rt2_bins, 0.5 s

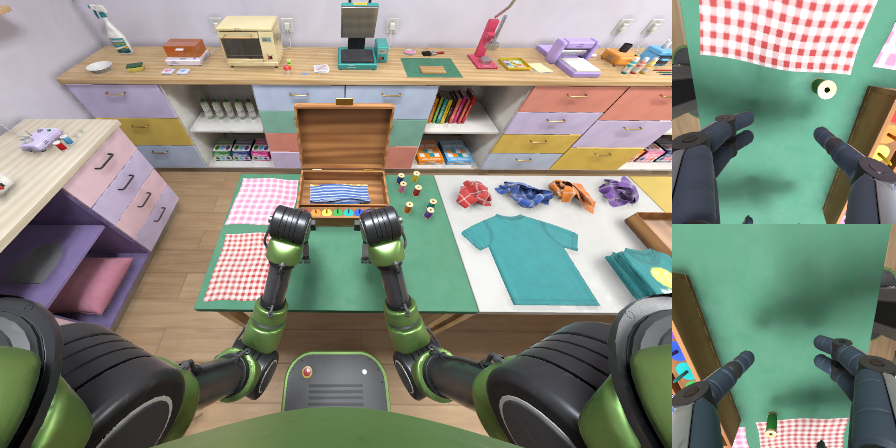R 455 -95 904, 1 0 -100, -100 2 -1, 65, tips 0 -42 146, 12 40 147, -12 41 146. L 456 96 904, 1 0 -100, 100 1 1, 65, tips 0 42 145, 12 -40 146, -12 -41 147. Base. Head 0 55. Camera 104 0 1533, 57 0 -82, 0 -100 0

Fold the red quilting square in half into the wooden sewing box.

0 121 128 127 128 129 128 123 128 128 128 128 128 128 128 128 128 120 128 127 128 128 128 122 128 128 128 128 128 128 128 128 128 128 128 128 128 128
